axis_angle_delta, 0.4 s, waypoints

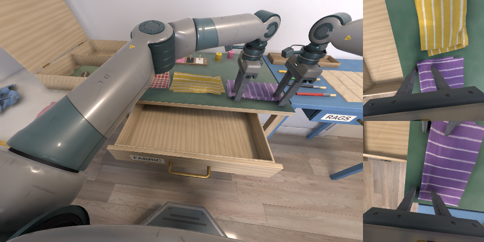R 634 -364 814, 0 0 -100, 100 0 0, 50. L 642 -181 814, 0 0 -100, 100 0 0, 50. Base. Camera 132 7 1192, 64 8 -76, 12 -99 0

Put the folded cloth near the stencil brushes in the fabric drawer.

right position: 0.0 0.0 -0.1; gripper: 4.3
left position: 0.0 0.0 -0.1; rotation: 0.02 1.00 0.06 0.5; gripper: 4.3
base: 0.0 0.0 0.0
